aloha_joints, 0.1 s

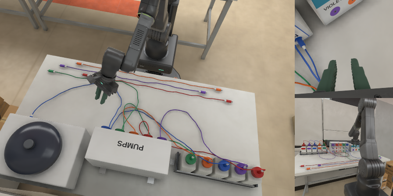R joints 9 25 91 -16 38 31, 582 -187 134, 41 -24 -88, -50 -87 0, 24. Torso joints 347. Base. Camera 967 61 972, -46 -4 -89, -20 98 6
[0.162, 0.437, 1.588, -0.273, 0.669, 0.539, 0.22, 0.347, 0.000, 0.000, 0.000]

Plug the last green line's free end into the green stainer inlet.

[0.261, 0.436, 1.612, -0.341, 0.668, 0.661, 0.22, 0.347, 0.000, 0.000, 0.000]
